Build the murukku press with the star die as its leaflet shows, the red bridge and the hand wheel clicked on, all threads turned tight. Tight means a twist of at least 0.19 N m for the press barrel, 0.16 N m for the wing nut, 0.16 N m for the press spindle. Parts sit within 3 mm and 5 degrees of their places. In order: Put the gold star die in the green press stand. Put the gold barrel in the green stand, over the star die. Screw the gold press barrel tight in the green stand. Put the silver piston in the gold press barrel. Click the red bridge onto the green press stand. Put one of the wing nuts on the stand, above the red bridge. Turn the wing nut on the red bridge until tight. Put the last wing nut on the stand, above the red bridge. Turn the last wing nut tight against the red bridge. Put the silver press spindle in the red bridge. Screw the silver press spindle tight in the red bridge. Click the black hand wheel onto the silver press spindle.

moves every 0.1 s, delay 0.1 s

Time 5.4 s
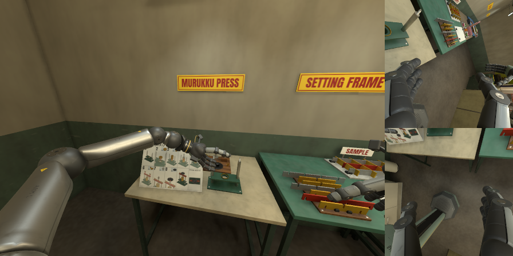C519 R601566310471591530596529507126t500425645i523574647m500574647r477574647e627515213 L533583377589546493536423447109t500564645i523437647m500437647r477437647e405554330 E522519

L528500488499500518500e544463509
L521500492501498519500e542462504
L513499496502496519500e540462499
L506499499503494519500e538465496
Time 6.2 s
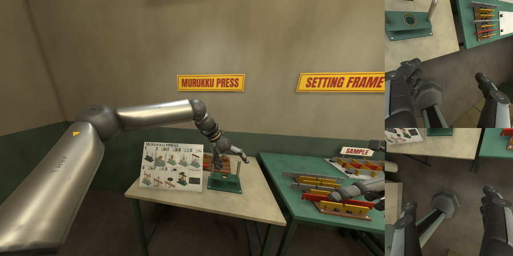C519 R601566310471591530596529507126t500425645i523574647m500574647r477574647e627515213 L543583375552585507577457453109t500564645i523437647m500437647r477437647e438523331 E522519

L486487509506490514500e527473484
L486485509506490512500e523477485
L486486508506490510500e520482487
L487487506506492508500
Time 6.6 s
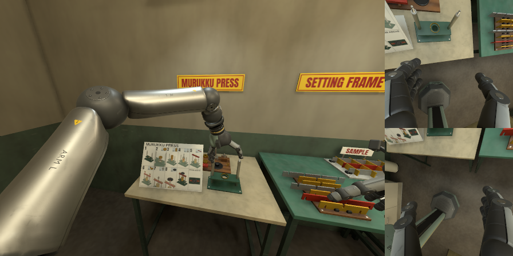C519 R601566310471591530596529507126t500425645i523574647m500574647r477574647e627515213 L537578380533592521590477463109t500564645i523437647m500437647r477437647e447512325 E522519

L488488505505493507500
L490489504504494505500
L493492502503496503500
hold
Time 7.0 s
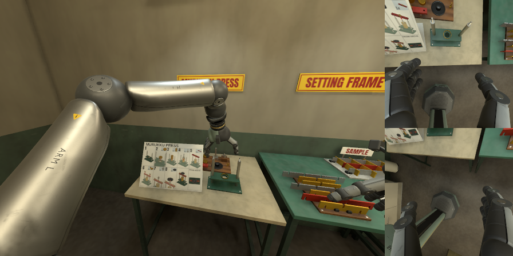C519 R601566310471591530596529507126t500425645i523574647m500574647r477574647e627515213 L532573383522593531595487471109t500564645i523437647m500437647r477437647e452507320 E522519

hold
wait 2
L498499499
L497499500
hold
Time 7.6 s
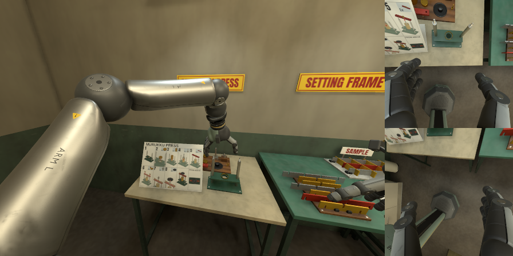C519 R601566310471591530596529507126t500425645i523574647m500574647r477574647e627515213 L532573383521593531595488472109t500564645i523437647m500437647r477437647e452506320 E522519

hold
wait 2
B504500501
B509500502
B515501503
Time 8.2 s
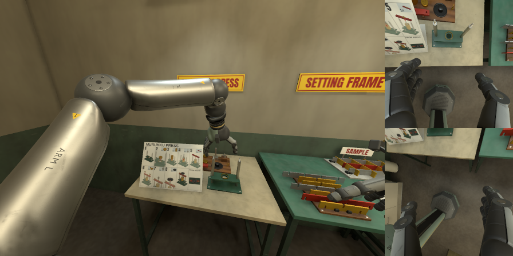C519 R601566310471591530596529507126t500425645i523574647m500574647r477574647e627515214 L532572383521593531595488472109t500564645i523437647m500437647r477437647e452506320 E522519

B521501504
B526501505
B532502506
B536502507
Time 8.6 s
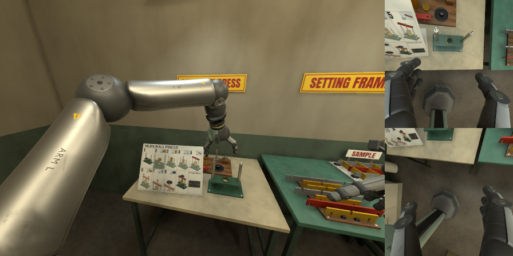C519 R601566310471591530596529507126t500425645i523574647m500574647r477574647e627515214 L532573383521593531595488472109t500564645i523437647m500437647r477437647e453507321 E522519

B540502508
B544502510
B548503510
B551503511
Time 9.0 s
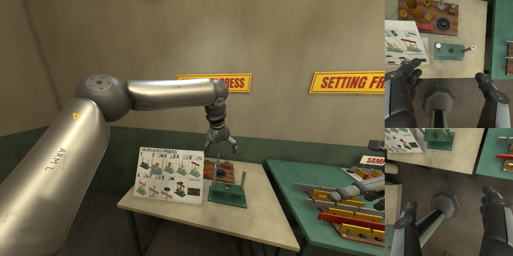C519 R601566310471591530596529507126t500425645i523574647m500574647r477574647e627515214 L532572383521593531595488472109t500564645i523437647m500437647r477437647e453506320 E522519

B553503511
B556503511
B558504511
B559504512
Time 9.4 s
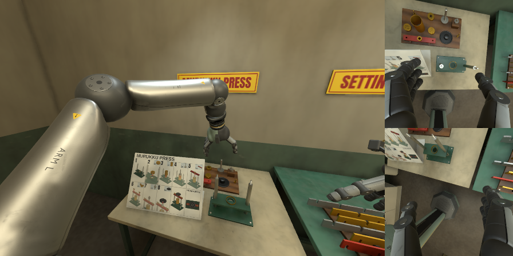C519 R601566310471591530596529507126t500425645i523574647m500574647r477574647e627515214 L532573383521593531595488472109t500564645i523437647m500437647r477437647e452506320 E522519

B558503512
B559503513
B559504512
B557504512
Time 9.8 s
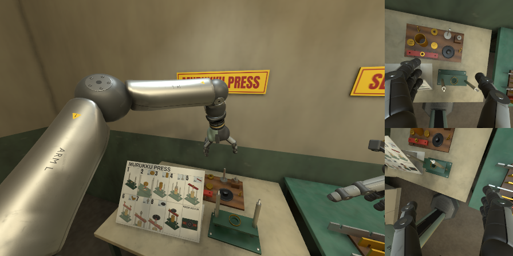C519 R601566310471591530596529507126t500425645i523574647m500574647r477574647e627515213 L532573383521593531595488472109t500564645i523437647m500437647r477437647e452506320 E522519

B554503511
B552503511
B549503510
B547502510
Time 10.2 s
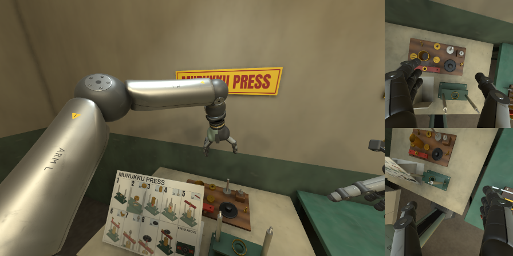C519 R601566309471591530596529507126t500425645i523574647m500574647r477574647e627515213 L532573383521593531595488472109t500564645i523437647m500437647r477437647e452506319 E522519

B543502509
B539502508
B534502507
B529501506
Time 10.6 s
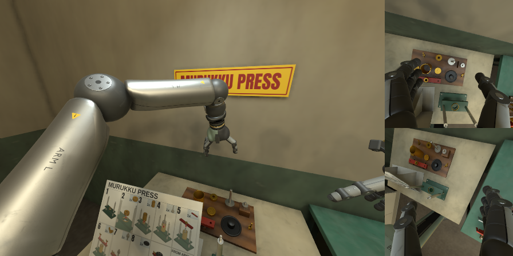C519 R601566310471591530596529507126t500425645i523574647m500574647r477574647e626515213 L532573383521593531595488472109t500564645i523437647m500437647r477437647e452506319 E522519

B524501505
B519501504
B513501502
B507501501
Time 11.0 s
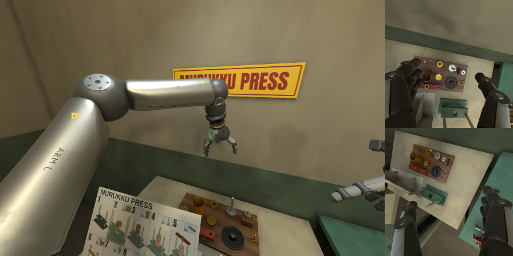C519 R601566309471591530596529507126t500425645i523574647m500574647r477574647e627515213 L532573383521593531595488472109t500564645i523437647m500437647r477437647e452506319 E522519

hold
hold
hold
hold
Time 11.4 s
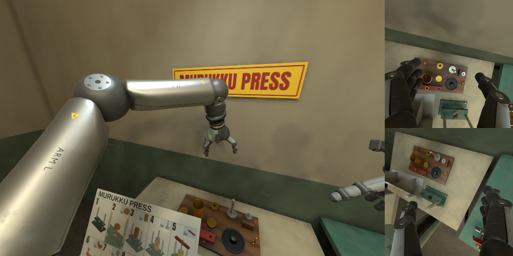C519 R601566309471591530596529507126t500425645i523574647m500574647r477574647e627515213 L532572383521593531595488472109t500564645i523437647m500437647r477437647e452506320 E522519

hold
hold
hold
hold
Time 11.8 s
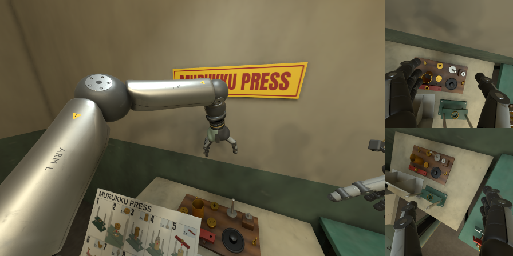C519 R601566310471591530596529507126t500425645i523574647m500574647r477574647e627515213 L532573383521593531595488472109t500564645i523437647m500437647r477437647e452506320 E522519

L498512499493490500500t500498500i500501500m500501500r500501500
L499528500487479500500t500495500i500504500m500504500r500504500
L499543501485476501500t500492500i500508500m500508500r500508500
L498552500485477502500t500490500i500510500m500510500r500510500
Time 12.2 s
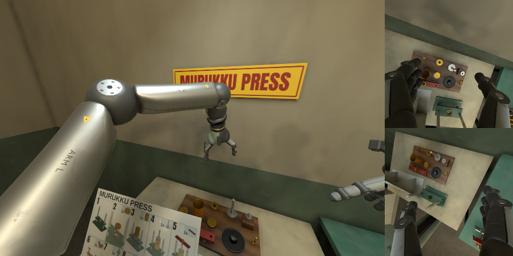C519 R601566310471591530596529507126t500425645i523574647m500574647r477574647e627515214 L532578383517595525598486488106t500562645i523439647m500439647r477439647e457510322 E522519

L496556499487479503500t500492500i500511500m500511500r500511500
L495556498489480504500t500494500i500511500m500511500r500511500
L495555498491480504500t500495500i500511500m500511500r500511500
L496555499492480503500t500494500i500511500m500511500r500511500
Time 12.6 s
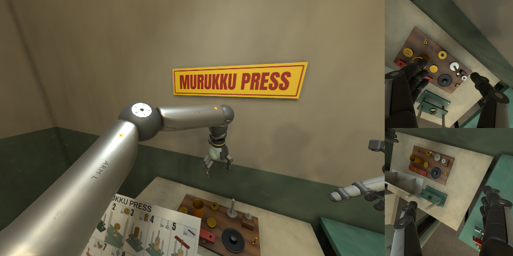C519 R601566310471591530596529507126t500425645i523574647m500574647r477574647e627515213 L530602383506599509597492523084t500553645i523451647m500451647r477451647e467523328 E522519

L496555500494480503500t500492500i500505500m500505500r500505500
L495553500496480502500t500491500i500505500m500505500r500505500
L496542500498484501500t500491499
L497529501499488500500t500498500i500503500m500503500r500503500
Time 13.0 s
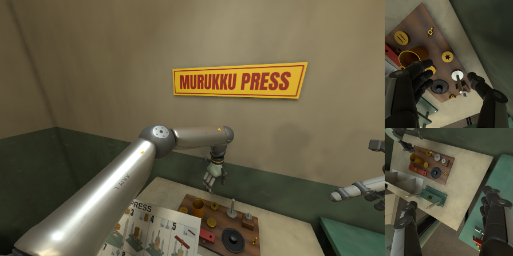C519 R601566310471591530596529507126t500425645i523574647m500574647r477574647e627515213 L529626382500600501586499551068t500546645i523460647m500460647r477460647e473539333 E522519

L498514500500493500500t500482497i500512498m500512498r500512498
L498505499t500498500i500501500m500501500r500501500
Lt500495499i500501500m500501500r500501500
Lt500503501i500495501m500495501r500495501
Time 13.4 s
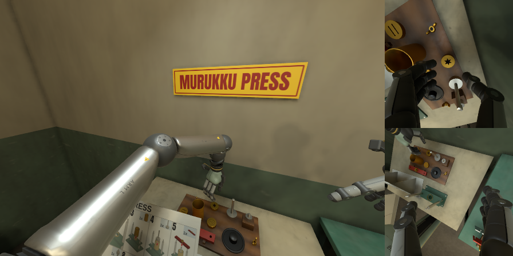C519 R601566310471591530596529507126t500425645i523574647m500574647r477574647e627515213 L529634383500600500579500561049t500535644i523468646m500468646r477468646e474545334 E522519

hold
hold
L499506498t500501500
L500514498
L500520498501501500500
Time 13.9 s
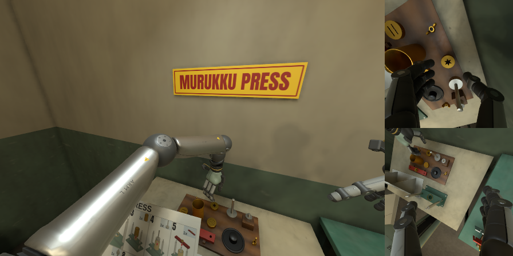C519 R601566310471591530596529507126t500425645i523574647m500574647r477574647e627515213 L529636383500600500579500561057t500538645i523463647m500463647r477463647e474545334 E522519

L500522498
L499523497
L499522498
L499521499
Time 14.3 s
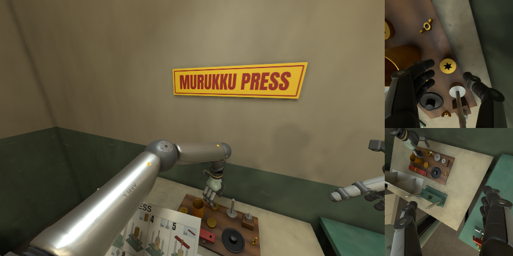C519 R601566310471591530596529507126t500425645i523574647m500574647r477574647e627515213 L529645382500600501580500560057t500538645i523463647m500463647r477463647e475551335 E522519

L499521499t500498500i500502500m500502500r500502500
L499517499t500495500i500505500m500505500r500505500
L498511499t500491500i500509500m500509500r500509500
L498506499t500489500i500511500m500511500r500511500
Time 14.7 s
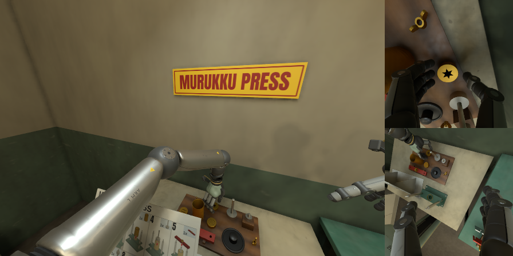C519 R601566310471591530596529507126t500425645i523574647m500574647r477574647e627515213 L529654382500600501580500560054t500537645i523465647m500465647r477465647e476556335 E522519

Lt500495500i500503500m500503500r500503500
Lt500496499i500502499m500502499r500502499
Lt500493498i500502499m500504499r500502499
Lt500490497i500504499m500507498r500504499
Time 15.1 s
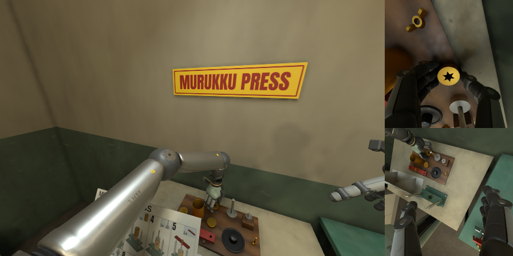C519 R601566310471591530596529507126t500425645i523574647m500574647r477574647e627515213 L529656382500600501580500560042t500530645i523473646m500470647r477473646e476557335 E522519

hold
L499497499t500491497i500504499m500509498r500504499
L499489498t500492498m500511498
L499479497
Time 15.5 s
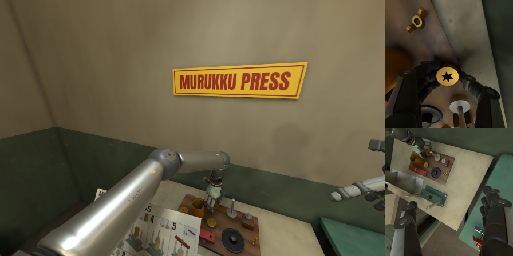C519 R601566310471591530596529507126t500425645i523574647m500574647r477574647e627515213 L529655382500600501580500560040t500527644i523477645m500469647r477477645e476557335 E522519

L499468491
L500462481i500501500
L501464469
L502471459
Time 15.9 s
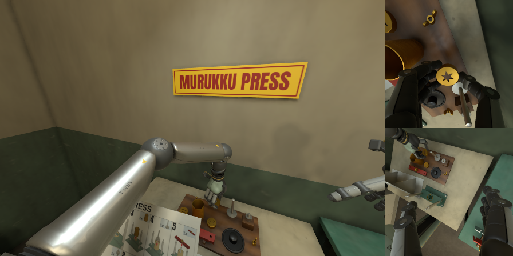C519 R601566310471591530596529507126t500425645i523574647m500574647r477574647e627515213 L530642377500600501580499560040t500527644i523478645m500469647r477477645e471549336 E522519

L504480452e487481499
L505487449e494479496
L506494446e498484496
L506497446
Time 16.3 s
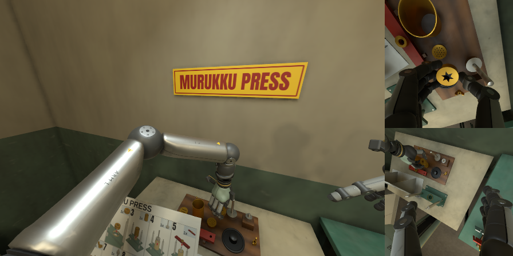C519 R601566310471591530596529507126t500425645i523574647m500574647r477574647e627515213 L532634356500600502580499560040t500527644i523479645m500469647r477477645e464539335 E522519

L507499446499500500500
L507500447
L508502447
L509502447e519492492
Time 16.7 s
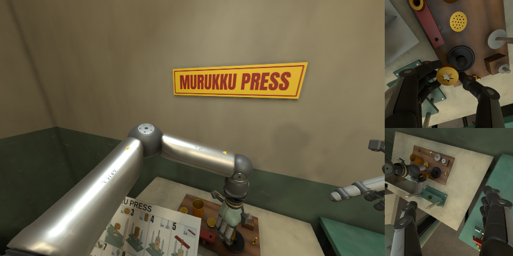C519 R601566310471591530596529507126t500425645i523574647m500574647r477574647e627515213 L535634333500600501580500560040t500527644i523479645m500469647r477477645e465537335 E522519

L509501446e522489490
L507500446e522495491
L502501447
L497501450
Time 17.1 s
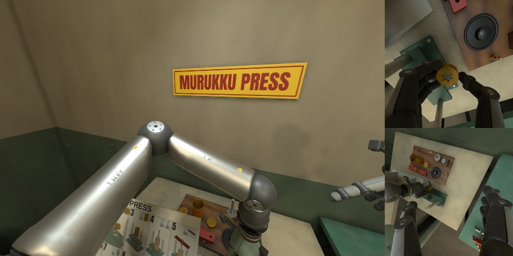C519 R601566310471591530596529507126t500425645i523574647m500574647r477574647e627515214 L539635310500600501580500560040t500527644i523479645m500469647r477477645e473534332 E522519

L492501461
L490501471
L492500484
hold
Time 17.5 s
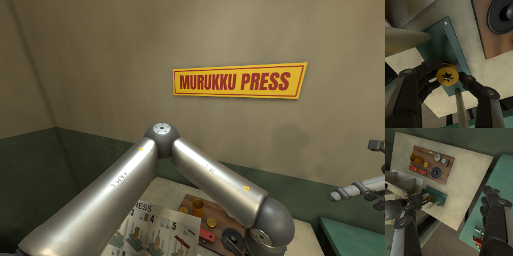C519 R601566310471591530596529507126t500425645i523574647m500574647r477574647e627515214 L536636295500600501580499560040t500527644i523479645m500469647r477477645e478535330 E522519

hold
hold
hold
L499499499
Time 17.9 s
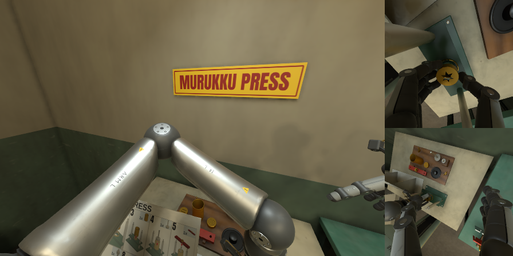C519 R601566310471591530596529507126t500425645i523574647m500574647r477574647e627515214 L535636295500600501580500560040t500527644i523479645m500469647r477477645e478535330 E522519

hold
L499501500
L499504501499500501500
L499505500
L499504499
L499504499
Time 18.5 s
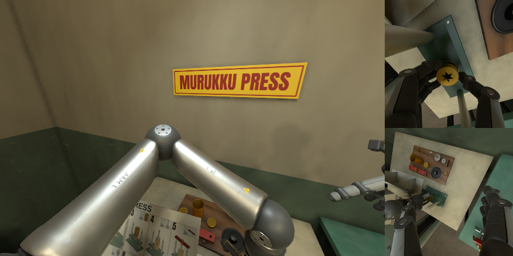C519 R601566310471591530596529507126t500425645i523574647m500574647r477574647e627515214 L536638295499600500580501560040t500527644i523479645m500469647r477477645e479537330 E522519

L499504499
L499504500
L499504500
L499504500t500493499m500513497r500502500
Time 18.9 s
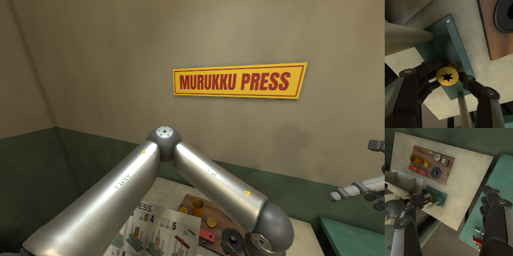C519 R601566310471591530596529507126t500425645i523574647m500574647r477574647e627515214 L536640295499600500580501560040t500527644i523479645m500469647r477477645e479538330 E522519

L499504499
L499499499
L499498500t500492498i500501500m500511498
Lt500491498m500513497
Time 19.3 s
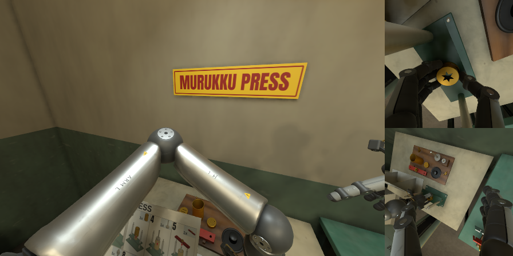C519 R601566310471591530596529507126t500425645i523574647m500574647r477574647e627515214 L536641295499600500580501560040t500528644i523479645m500470646r477478645e480539331 E522519

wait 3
Lt500492498
Lt500496499m500506499r500501500
Lt500501500m500500501r500499500
Li500499500m500499500
Lt500501500r500499500
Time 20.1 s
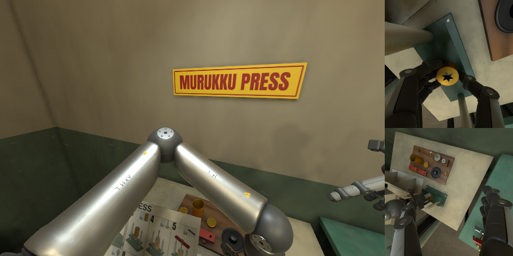C519 R601566310471591530596529507126t500425645i523574647m500574647r477574647e627515214 L536641295499600500580501560041t500528645i523479645m500469647r477478646e479539331 E522519

Lt500501500i500498500m500500499r500499500
Lt500502500i500497500m500499500r500498500
Lt500504500i500495500m500496500r500496500
Li500496500m500496500
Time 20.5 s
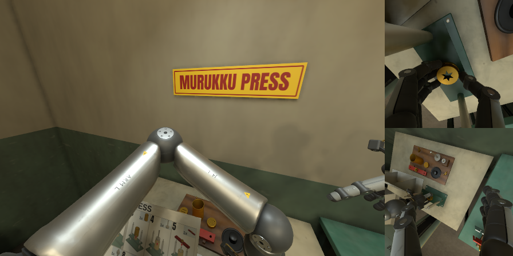C519 R601566310471591530596529507126t500425645i523574647m500574647r477574647e627515214 L536641295499600500580501560044t500529645i523477645m500468647r477476646e479539330 E522519

Li500496500m500497500r500496500
Lt500501500i500496501m500501500r500497500
L499494500t500504500i500493501m500499500r500494501
L499485500t500507500i500490501m500495500r500491501
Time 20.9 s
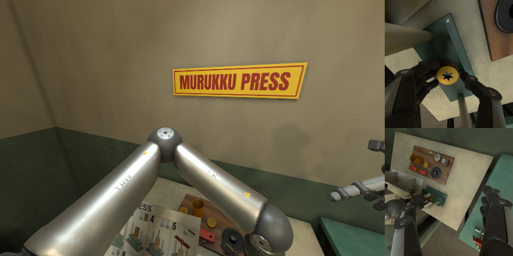C519 R601566310471591530596529507126t500425645i523574647m500574647r477574647e627515214 L536641295499600500580501560050t500532645i523472645m500464647r477472646e479539330 E522519

L500480510500492500500t500510501i500489501m500491500r500489501
L502481524500479500500t500510500i500490500m500491500r500490500e488484499
L503484539501469500500t500507500m500495500r500493500e486483499
L502486549501464500500m500499500e485491502
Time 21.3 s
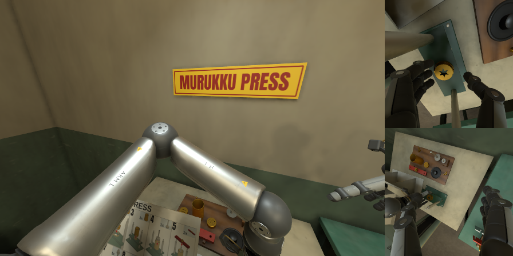C519 R601566310471591530596529507126t500425645i523574647m500574647r477574647e627515214 L536634300499600500570501571065t500541645i523461647m500457647r477461647e476534330 E522519

L497489553500462500500m500501500e481499506
L492491554500459500500e482495504
L486494553501456500500e481496504
L482497551501455500500e479504507
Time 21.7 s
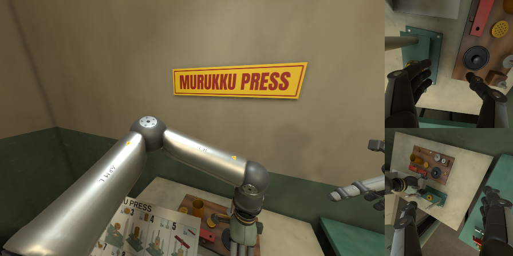C519 R601566310471591530596529507126t500425645i523574647m500574647r477574647e627515214 L536629322498600499520501598070t500544645i523457646m500456647r477457647e468531331 E522519

L475501549501454500500e477510509
L471503546501455500500e477503505
L468503545501457500500e477501504
L466502544501462500500e477506505
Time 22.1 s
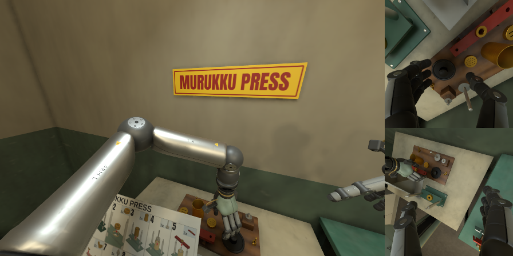C519 R601566310471591530596529507126t500425645i523574647m500574647r477574647e627515213 L527629344498600500453499588070t500544645i523457646m500457647r477457647e458532334 E522519

L465501543501468500500e477508505
L465500541501475500500e479506503
L470499534501484500500
L476498525
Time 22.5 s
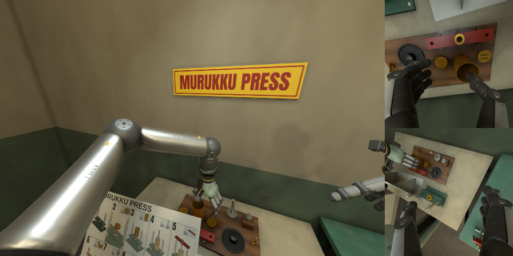C519 R601566310471591530596529507126t500425645i523574647m500574647r477574647e627515213 L513630363499600500417499556070t500544645i523457646m500457647r477457647e448534336 E522519

L485498515
L494498506
L498499500
hold
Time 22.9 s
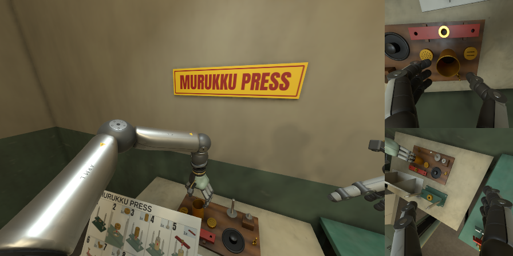C519 R601566310471591530596529507126t500425645i523574647m500574647r477574647e627515213 L506630370499600500414499551070t500544645i523457646m500457647r477457647e444535336 E522519

hold
L499501499
L499507499
L499515498
L499520498
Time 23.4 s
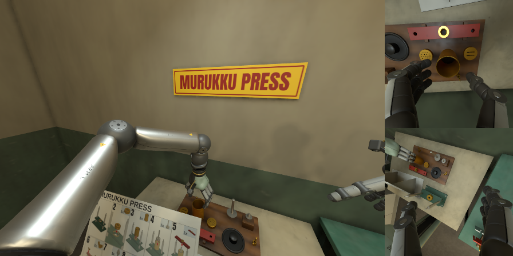C519 R601566310471591530596529507126t500425645i523574647m500574647r477574647e627515213 L506631370498600501414498551070t500544645i523457646m500457647r477457647e444535337 E522519

L498521498499500499500t500498500i500502500m500502500r500502500
L498517499t500495500i500506500m500505500r500505500
L499512499t500491500i500509500m500508500r500508500
L499506499t500489500i500511500m500510500r500510500
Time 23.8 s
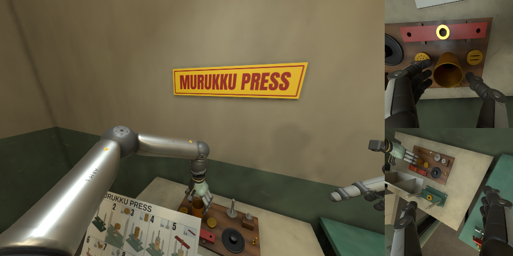C519 R601566310471591530596529507126t500425645i523574647m500574647r477574647e627515213 L506640370499600499414500551067t500543645i523459646m500458647r477459647e444540338 E522519

Lt500495500i500505500m500505500r500505500
Lt500495500i500505500m500499500r500505500
Lt500494499i500502500m500504499r500502499
Lt500483496i500507499m500510498r500508498
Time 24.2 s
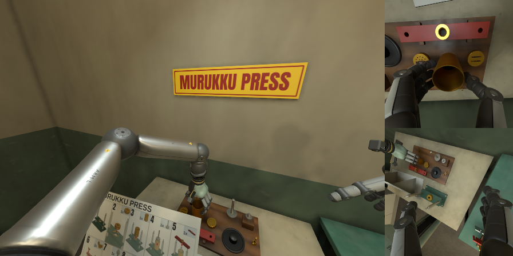C519 R601566310471591530596529507126t500425645i523574647m500574647r477574647e627515213 L506641370499600500414500551055t500536645i523468646m500463647r477467647e444541338 E522519

Lt500473491i500512497m500517497r500513497
L500499499t500471490i500513496m500519496r500513497
Lt500470490i500515497m500522496r500514497
L501499499
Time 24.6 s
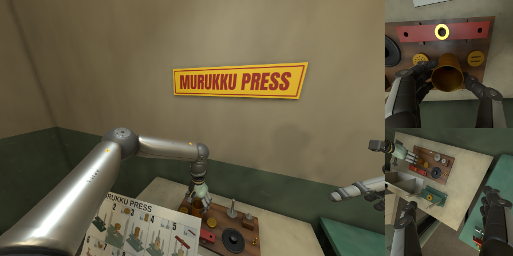C519 R601566310471591530596529507126t500425645i523574647m500574647r477574647e627515213 L506641370499600500414500551052t500533644i523471646m500463646r477471646e444542338 E522519

hold
hold
hold
L500493498
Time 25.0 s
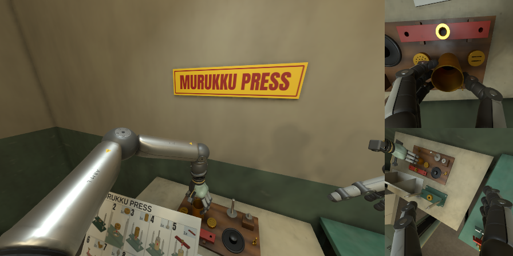C519 R601566310471591530596529507126t500425645i523574647m500574647r477574647e627515213 L506641370499600500414500551052t500533644i523471646m500463646r477471646e445542338 E522519

L501486496500499500500
L506476486501495500500
L511468475500492500500e502483495
L517466467500489500500e507477493
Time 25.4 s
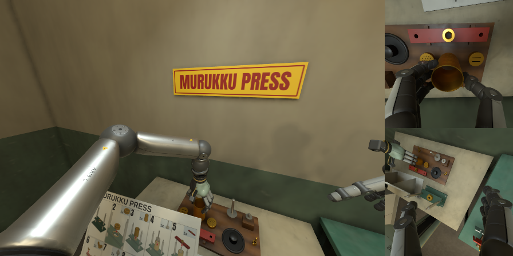C519 R601566310471591530596529507126t500425645i523574647m500574647r477574647e627515213 L508635365499600500412499547052t500533644i523471646m500463647r477471646e444539337 E522519

L520470461500486500500e511476492
L522475458500484500500e514480492
L523480458500483500500e518481491
L524484458499482500500e520485492
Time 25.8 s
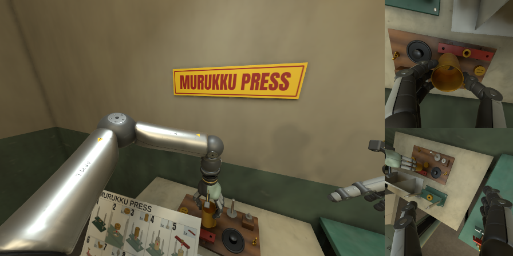C519 R601566310471591530596529507126t500425645i523574647m500574647r477574647e627515213 L517623350499600501404499527052t500533644i523471646m500463647r477471646e447529334 E522519

L524487458499482500500e521490494
L523489458500483500500e523488492
L523491457500483500500e524489491
L522493457499482500500e524495493
